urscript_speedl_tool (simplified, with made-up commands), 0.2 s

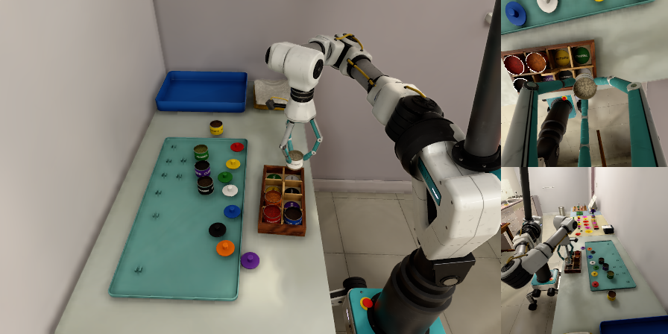R 137 638 760, 1 100 1, 67 -2 74, 42, tips 0 -27 199, 24 14 199, -24 15 199. Base. Camera 753, 0 67 74, 100 0 0

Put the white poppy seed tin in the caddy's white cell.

speedl(in_tool([0.003, 0.001, 0.094, 0.00, 0.00, 0.00]), a=5)
rq_move(214)
set_thumb([0.000, 0.000, 0.000])
set_index([0.000, 0.000, 0.000])
set_middle([0.000, 0.000, 0.000])
set_base([0.000, 0.000, 0.00])
